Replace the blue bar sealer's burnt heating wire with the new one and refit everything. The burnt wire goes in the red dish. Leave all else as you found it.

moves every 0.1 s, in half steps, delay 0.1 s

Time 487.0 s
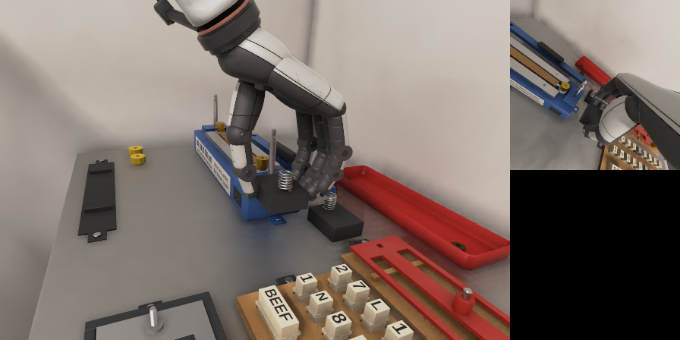C522 R506542350500600500590500544049t522530677i530601678m506600678r482597673l461599655e383471292

R498406518
R494424544
R491454571
R489482587
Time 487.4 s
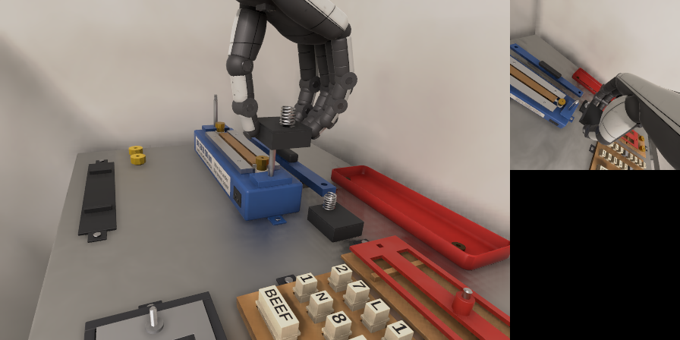C522 R505524357500600500590500544049t522530677i530601678m506599678r483597673l461599655e385471293

R487496589500502500500
R489502571
R493506548
R496506524
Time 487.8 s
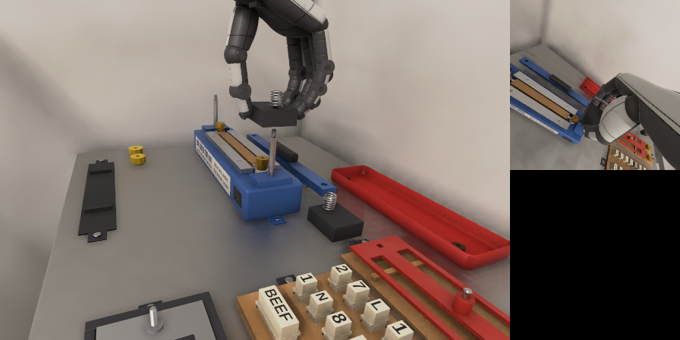C522 R503524374500600499590500543049t522530677i530601678m506599678r483597673l461599655e391471297

hold
hold
hold
hold
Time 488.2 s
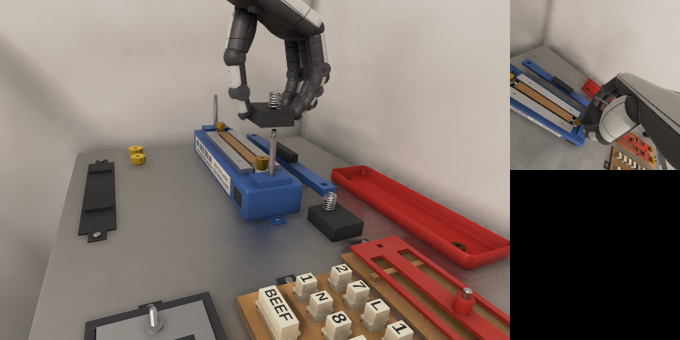C522 R503524376500600500590500543049t522530677i530601678m506599678r483597673l461599655e392471298

hold
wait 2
R500498498502498500500
R500498498502494502500
R500500496502494502500
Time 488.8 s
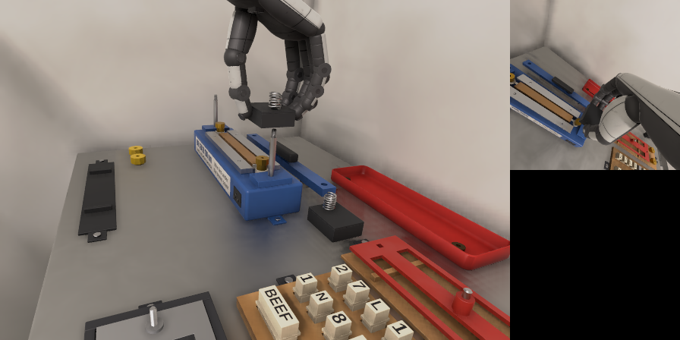C522 R503524376500600501590500544049t522530677i530601678m506599678r483597673l461599655e391471297

R500506498
R498510498
R498510498
R500508498
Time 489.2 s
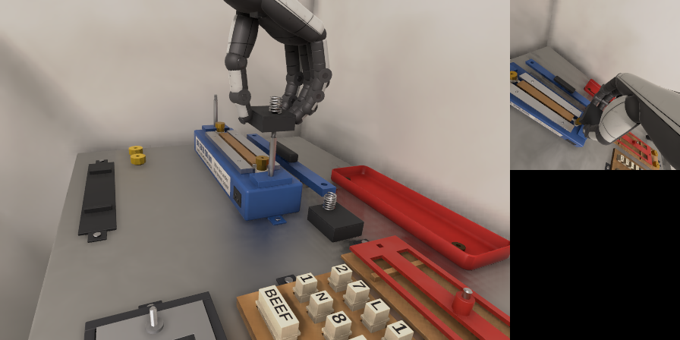C522 R503526376499600501589501546049t522530677i530601678m506599678r483597673l461599655e392471297

R500508498
R498510498
R498510498
R498508500
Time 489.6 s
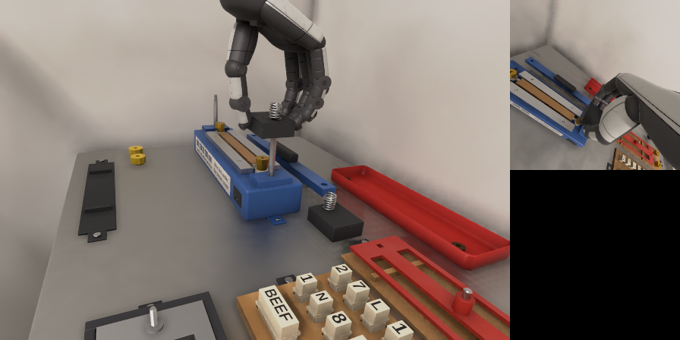C522 R503529376499600501589501546049t522530677i530601678m506599678r483597673l461599655e391471297

R500508500
R500506498
R498502498
hold
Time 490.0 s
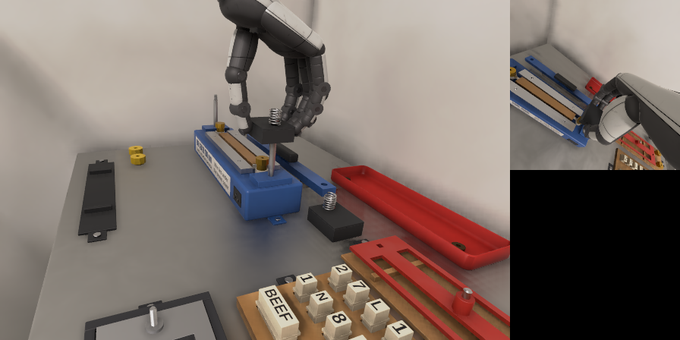C522 R503530376499600501589501546049t522530677i530601678m506599678r483597673l461599655e391471297

hold
R500514498
R500530498
R498540500
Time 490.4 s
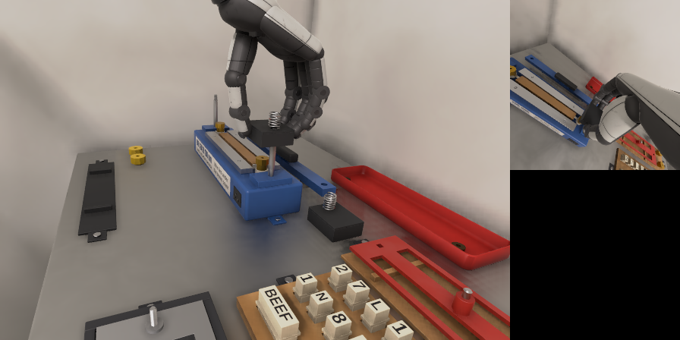C522 R503533376499600501589501546049t522530677i530601678m506599678r483597673l461599655e391471297

R498540500
R498538498
R500534498
R500528498
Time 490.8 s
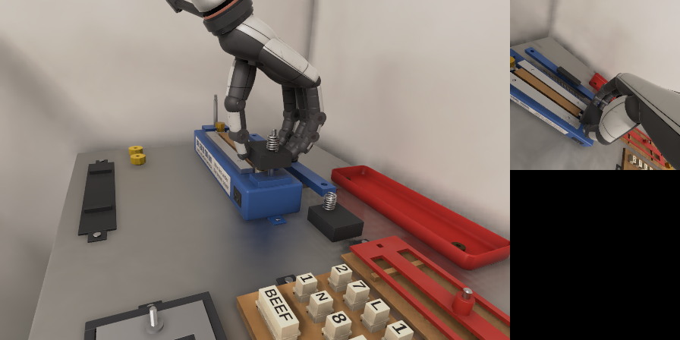C522 R503542376499600501589501546049t522530677i530601678m506599678r483597673l461599655e391471297

R498518498
R498508498
hold
hold
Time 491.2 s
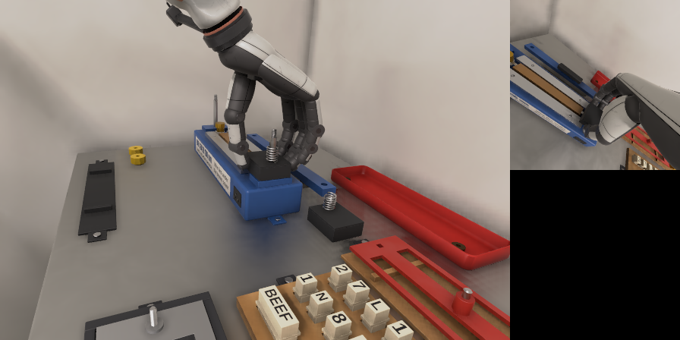C522 R503545376499600501589500546049t522530677i530601678m506599678r483597673l461599655e392471297

Rt499509498i500495499m500497499r500498500
Rt500501500i500499500m500499500r500499500
Rt500499500i500501500m500501500r500501500l500501500
Rt500499500i500502500m500502500r500502500l500502500
Rt500499500i500503500m500503500r500503500l500503500
Rt500498500i500503500m500503500r500503500l500504500
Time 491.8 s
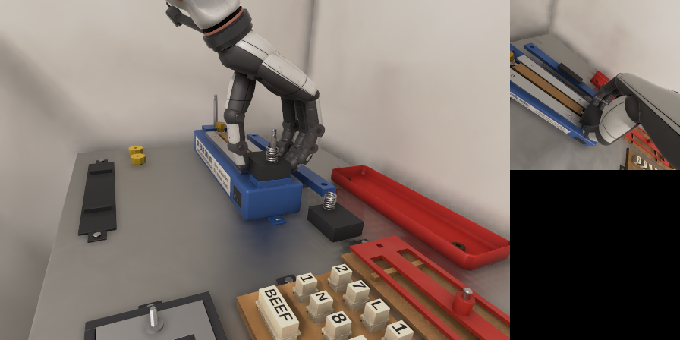C522 R503545376499600501589500546053t522527677i530602678m505601678r482598673l461599655e392471297

Rt500493500i500508500m500509500r500512500l500513500
Rt500494500m500509500r500512500l500513500
hold
Rt500499500
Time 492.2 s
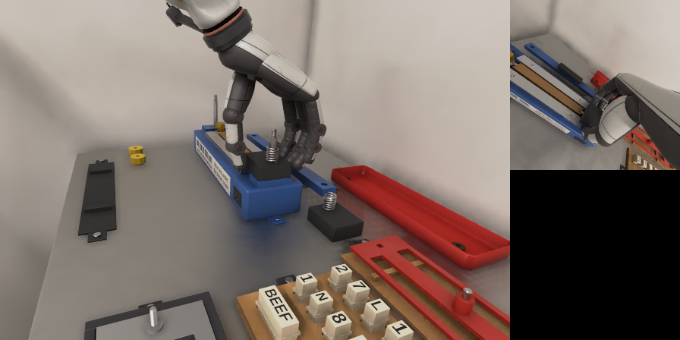C522 R503545376499600501589500546066t522522677i530610678m505609678r482609673l460611655e392471297

hold
Rt500501500
R498488500
R498466500
R500444498
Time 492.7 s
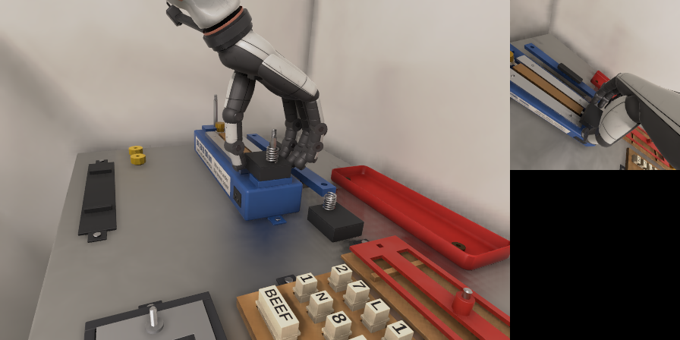C522 R503545376499600501589501546068t522522677i530611678m505611678r482612673l460614655e392471297

R500428498
R513426491
R532436481
R557456470498502500500
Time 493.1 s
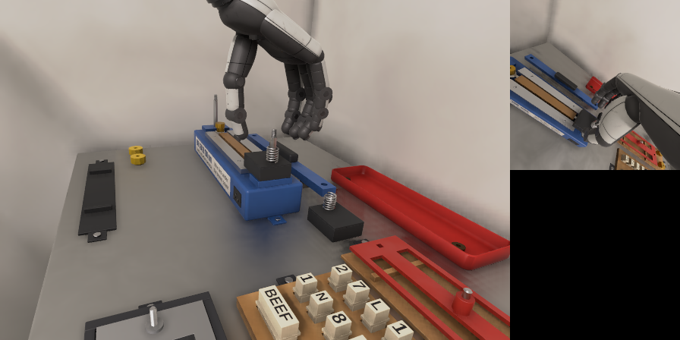C522 R504531376499600501589500546068t522522677i530611678m505611678r482612673l460614655e392471297

R574480459
R583496454500504500500
R585502452500504498500
R570522461
